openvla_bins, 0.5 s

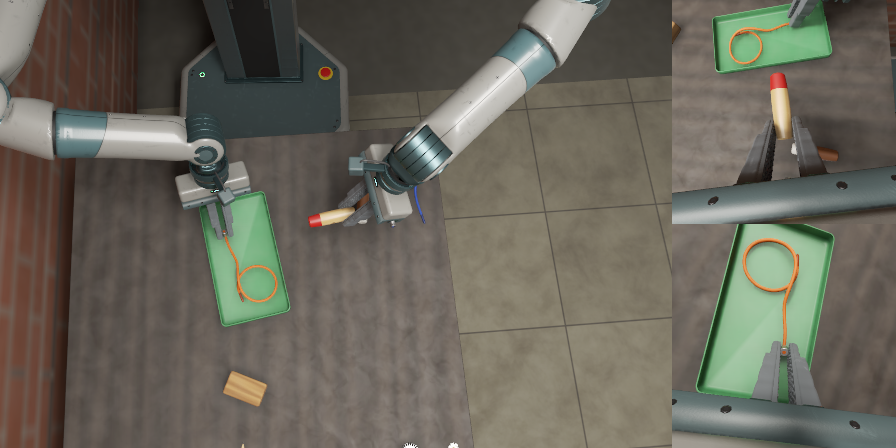R -230 13 1217, -1 61 79, -94 26 -21, 10. L 24 -21 1126, -42 34 84, -24 -94 26, 24. Camera 2003, 1 -27 -96

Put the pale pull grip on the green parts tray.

129 128 128 128 128 128 49 128 128 128 128 128 128 40
